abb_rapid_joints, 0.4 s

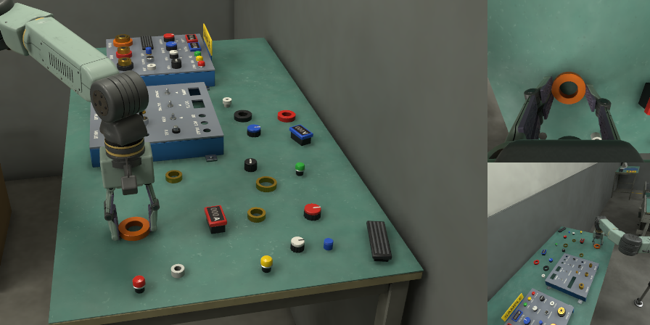R joints -28 103 95 105 79 81 32, 676 -205 20, 0 -1 -100, 95 -30 0, 53. Torso joints 619. Base. Camera 423 -1030 664, 43 74 -52, 87 -50 1
MoveAbsJ [-28.0,102.6,95.5,104.9,79.0,81.2,31.8], vmax, fine, tool0;
g_MoveTo 53.3;
Set_torso [618.6];
Set_base [0.0,0.0,0.0];

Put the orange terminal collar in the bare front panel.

MoveAbsJ [-32.9,105.4,91.3,105.1,75.3,84.4,36.0], vmax, fine, tool0;
g_MoveTo 46.8;
